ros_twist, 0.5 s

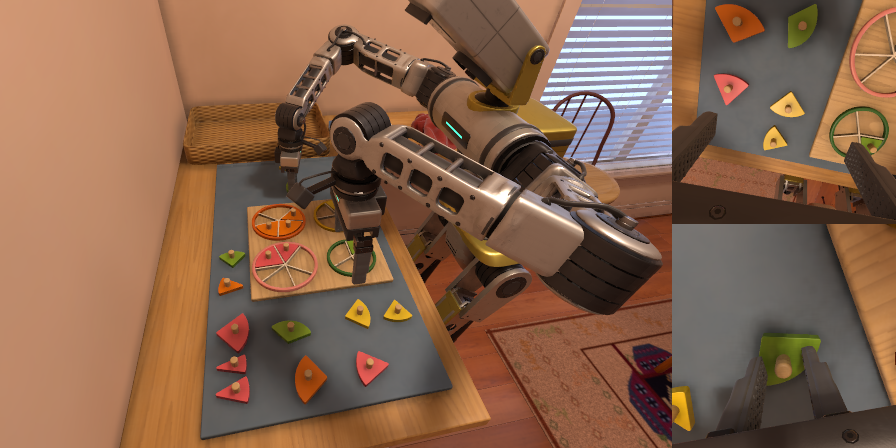R 435 -244 877, 0 0 -100, 24 97 0, 31. L 400 238 1077, 0 0 -100, 0 -100 0, 110. Base. Camera 531 640 1497, -19 -73 -66, -97 22 4

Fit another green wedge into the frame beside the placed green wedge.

right_twist: {linear: {x: 0.000, y: 0.000, z: -0.001}, angular: {x: 0.00, y: 0.00, z: 0.00}}
right_gripper: {position: 0.001}
left_twist: {linear: {x: 0.000, y: 0.000, z: 0.000}, angular: {x: 0.00, y: 0.00, z: 0.00}}
left_gripper: {position: 0.110}
cmd_vel: {linear: {x: 0.000, y: 0.000}, angular: {z: 0.000}}
